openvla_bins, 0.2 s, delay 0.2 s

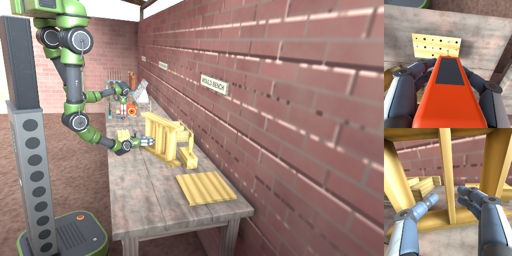R -279 76 1646, 82 -12 56, 56 30 -77, 36, tips 0 -27 145, 12 26 146, -12 26 147. L -551 -112 1951, -8 95 31, -33 -32 89, 35, tips 0 26 144, 12 -26 146, -12 -26 146. Base. Camera 745, 8 -95 -31

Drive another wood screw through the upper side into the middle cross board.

128 128 128 128 128 128 74 128 128 128 128 128 128 128 128 128 129 114 123 128 128 128 41 128 128 128 128 128 128 128 128 128 128 128 128
